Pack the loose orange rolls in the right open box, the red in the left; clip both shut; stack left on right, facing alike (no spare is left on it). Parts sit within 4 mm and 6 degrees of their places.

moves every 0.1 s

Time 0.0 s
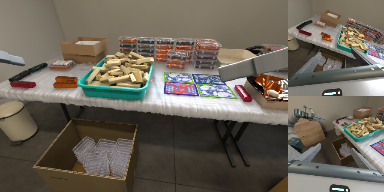C535 R542531312420548535553531579128e641570288 L398543341509552585591462515128e340540225 E513534

R501499499 L501499499
R501498499 L500498499
R501495499e500497500 L501495499e500496501
R500491499e500492500 L500491499e500491501
R500486498e500487500 L500485499e500486501
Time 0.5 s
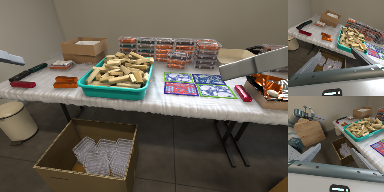C535 R542530312420549535553531579128e641569288 L398543341509553585591461515128e341539225 E513534

R500481498e500482500 L500480498e500481501
R501476498e500478500 L501475498e500477501
R501470499e499472501 L501470498e500474503
R501468499e499470501 L501468499e499472504
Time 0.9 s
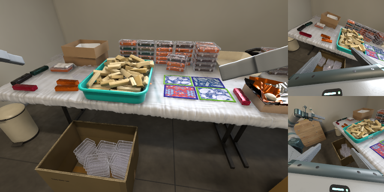C535 R542530312420549535553531579128e641569288 L398542341509553585591461515128e341539225 E513534

R500467499e499469501 L501466499e499471504
R500468499e499469501 L500467499e500469502
R500469499e500470500 L500468499e500470501
R501471498e500473500 L500471499e500471501
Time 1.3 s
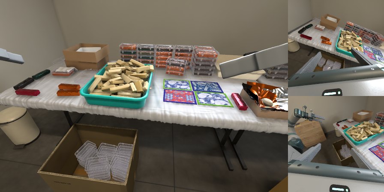C535 R542529312420549535553531579128e640568289 L398542341509553585591461515128e340539225 E513534

R501470498e500471500 L501469499e499471501
R501471498e500472500 L501470499e500471501
R501473499e500474500 L501472499e500473501
R501474499e500476500 L501474498e500475501
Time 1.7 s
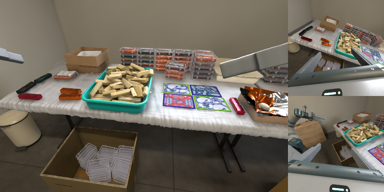C535 R542529312420549535553531579128e640568289 L398541341509553585591461515128e341539225 E513534

R501474499e500475500 L501473498e499475501
R500473499e500474500 L501473498e499473501
R500471498e500472500 L500470499e500471501
R500472498e500474500 L500472499e500473501
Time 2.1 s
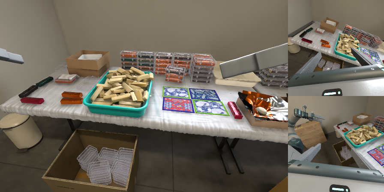C535 R542529312420549535553531579128e640568289 L398542341509552585591461515128e340539225 E513534

R501472498e500474500 L500472499e500474502
R501474499e500476500 L501474499e499475501
R501472499e500474500 L501472499e500473502
R501474499e500475500 L501473498e500474501
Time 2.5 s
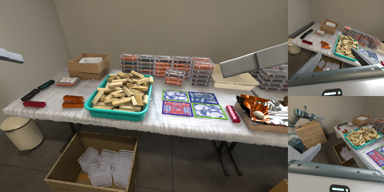C535 R542529312420549535553531579128e640568289 L398541341509553585591461515128e340539225 E513534

R501475498e500477500 L501474498e500475501
R501475498e500477500 L500475498e500476501
R500474499e499476500 L500474499e500475501
R500474499e500475500 L500473499e500474501
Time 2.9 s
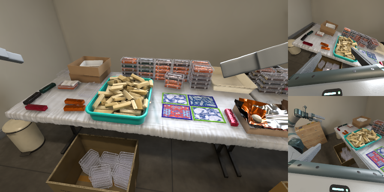C535 R542529312420549535553531579128e640568289 L398541341509553585591461515128e340539225 E513534

R500474499e500475500 L501473499e500474502
R501476498e500477500 L501475498e500476501
R501476498e500478500 L501476498e499477502
R501475498e500477500 L501475498e499475501
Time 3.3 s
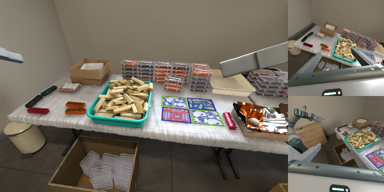C535 R542529312420549535553531579128e640568288 L398541341509553585591461515128e341539225 E513534

R501471499e499473500 L501470499e499471502
R501468499e500470500 L501468499e500469502
R501471498e500472500 L501471499e500471501
R501473498e500474500 L501473499e500474501
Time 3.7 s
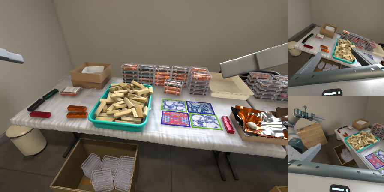C535 R542529312420549535553531579128e640568288 L398541341509553585591461515128e341539225 E513534

R500476498e500478500 L500475498e500477501
R500476499e500478500 L500475498e499477501
R500475499e500477499 L500475498e499474500
R501476498e500478498 L501476499e500472499
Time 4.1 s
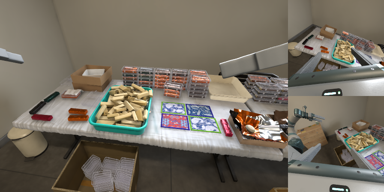C535 R542529312420549535553531579128e640569288 L398542341509552585591461515128e340540225 E513534

R501480498e500481498 L501479499e500475499
R501485498e500486499 L501484498e500482500
R501490499 L501489498e500489501
hold
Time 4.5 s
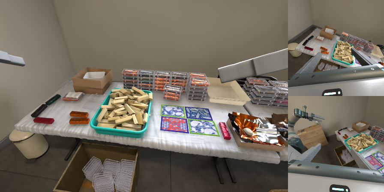C535 R542531312420549535553531579128e641570288 L398543341509552585591461515128e340540224 E513534

hold
hold
hold
hold
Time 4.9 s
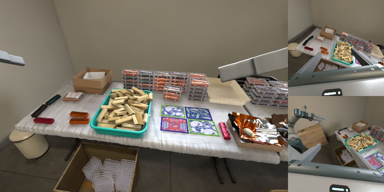C535 R542531312420549535553531579128e641570288 L398543341509553585591461515128e341540224 E513534

R509505498500502499496 L500521506498502503481
R519513499500505498487 L499544514495504506462
R535526500501510496500 L499563520492506508500
R549537502501514495491 L500570522491507509481
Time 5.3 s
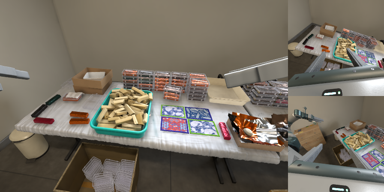C535 R548536312423550540559529575106e644572284 L398556345509557581594467513076e340540226 E513534

R558545502500516493500 L500573522491507509500e496503526
R563548501500518493491 L499573522492507510491e496506531
R564549501499518492500 L499574522492506510500
R564550501499518492491 L497574523491506510500
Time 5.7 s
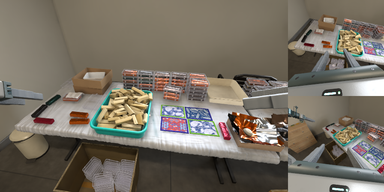C535 R567551313436555553574525563088e654582264 L397579353509565575597478508062e339541234 E513534

R564549501498518492500e522526429 L498573524491506510500
R564550501497519492492e517525430 L497573526491505510500
R564549500497519492500e512524432 L497572527492505511500
R564550500497519492491e508523433 L496572529492505511500
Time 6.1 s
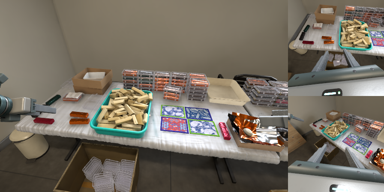C535 R587566314452561563586520547071e660591242 L396602361506573568599489504062e338545248 E513534

R565549499497519492500e503524439 L496571530492505511500
R565549499496519492491e499526446 L496566531492504510500
R565549499496519493500 L497548523494503508500
R565550499495519493500
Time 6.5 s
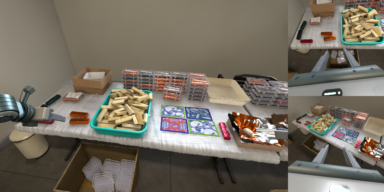C535 R607581314469566568595515528062e661599224 L395621370501578562600499499062e339553264 E513534

R565550498495520493500
R566549497495520493500
R566549497494520494500
R566550497494520494500
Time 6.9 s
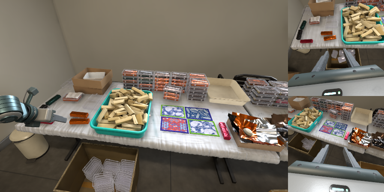C535 R627596314488571569599510508062e657608213 L395622371500579562600500499062e340554266 E513534

R565550498494520495500
R565550497494520495500
R565550497494521495500
R563549497493520495500 L500499499
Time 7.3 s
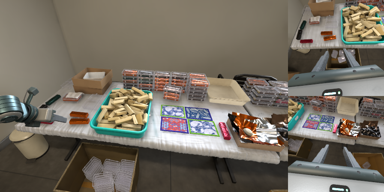C535 R647612313505576565599504487062e652615206 L395622371500579562600500499062e340554266 E513534

R554542497494517496500
R542533498495513497500
R526520498497509498500
hold
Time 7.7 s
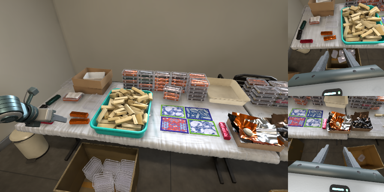C535 R659622313516579559596501473062e650617203 L395622371500579562600500499062e340554266 E513534

R505503499
hold
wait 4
R500499498 L500498499
R500498498 L500498498
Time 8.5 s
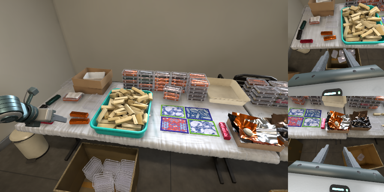C535 R660622313517579559596500472062e650617203 L395622371500579562600500499062e340554266 E513534

hold
hold
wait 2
E495508
E481528
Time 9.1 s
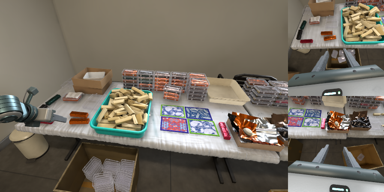C535 R660622313517579559596500472062e650617203 L395622371500579562600500500062e340554266 E512534

E465549
E460558
E469545
hold
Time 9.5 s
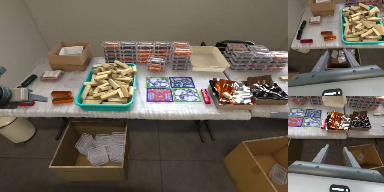C547 R646617336509579561599500486062e652612226 L375617356491579561599500513062e336549245 E504546

hold
hold
hold
hold
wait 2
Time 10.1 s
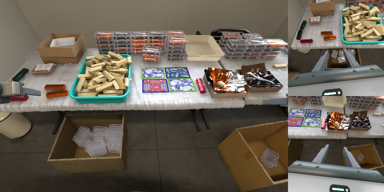C549 R643616340507579561599500488062e652611230 L372616353490579561599500516062e335549241 E503548

B504499493
B511498481
B520497466
B529495453
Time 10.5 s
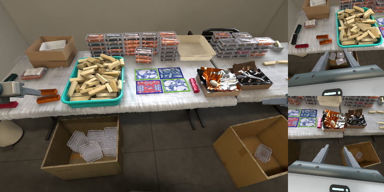C548 R643616341507579561599500488062e652611233 L372616354490578561599500516062e335549238 E503548

B536493442
B541491434
B543491428
B545490424
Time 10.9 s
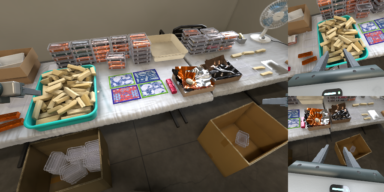C549 R643617340507579561599500488062e651611232 L372617354490579561599500516062e334549234 E503548

B544490424
B542490429
B538492436
B533493445
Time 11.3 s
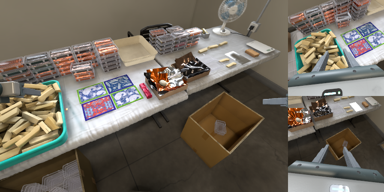C549 R643617340507579561599500488062e651611231 L372616353490579561599500516062e334548235 E503548

B525495456
L499498497 B517497470
B508499485
hold
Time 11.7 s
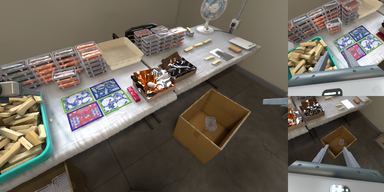C549 R643617339507579561599500488062e651611229 L372616352490579561599501516062e335548239 E503548

hold
hold
hold
hold
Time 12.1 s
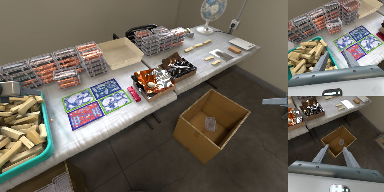C549 R643617340507579561599500488062e652611230 L372616353490579561599500516062e335549241 E503548

hold
hold
hold
hold
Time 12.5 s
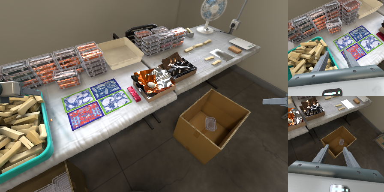C549 R643616340507579561599500488062e652611230 L372616353490579561599500516062e335548241 E503548

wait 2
L501499500
L501498502501500499500
L503496507503500499500
L505493513506499498500
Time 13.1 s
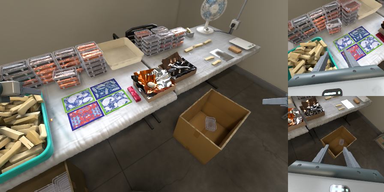C549 R643616340507579561599500488062e652611230 L373616355490578562599499516062e335549241 E503548

L509490520508499496500
L512487526511499495500
L515483532513499493500
L519480537515500492500
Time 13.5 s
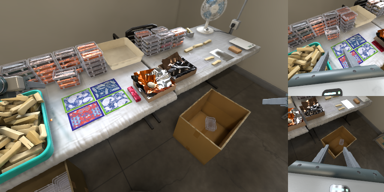C549 R643617340507579561599500488062e652611230 L376612363494571570598492517062e335551244 E503548

L524476541517500490500
L529472544519502488500
L536467546521503486500
L541464546522505484500
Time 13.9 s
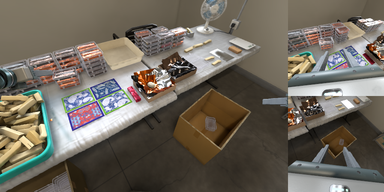C549 R643616340507579561599500488062e652611230 L385604377503556583596477512062e336554250 E503548

L547460545522507483500
L554458542522509481500
L561456538521512480500e508518532
L568455533520515479500e510517535
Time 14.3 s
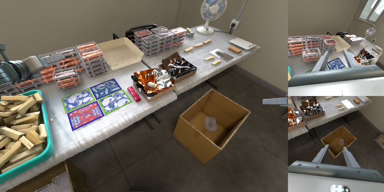C549 R643617340507579561599500488062e652611230 L402592390521534592590457496062e338560258 E503548

L575455526518518479500e511517536
L580458519516521479500e512520536
L585461510513525479500e515521538
L588467502510528481500e517522539
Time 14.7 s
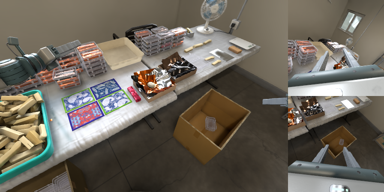C549 R643617340507579561599500488062e652611230 L426579397546511588574441469062e341565269 E503548

L591473493507530483500e519521540
L592482485503532486500
L592492477499533489500
L589503472495533494500e526521542
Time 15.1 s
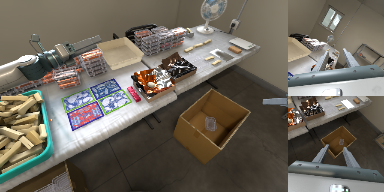C549 R643617340507579561599500488062e652611230 L454574393573500568550432446062e347572282 E503548

L585514468492533498500e528519542
L580526465488532503500e531518543
L575538465485530508500e533519542
L566547467482526513500e534516541
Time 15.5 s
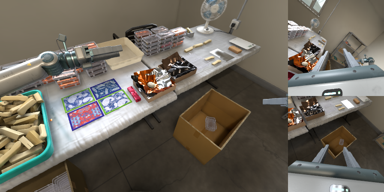C549 R643616340507579561599500488062e652611230 L479581382591508540532426440062e356577294 E503548

L556554471481522518500e536515540
L546560476480518522500e537512539
L536565482480513525500e539511538
L527567489480507528500e539510536
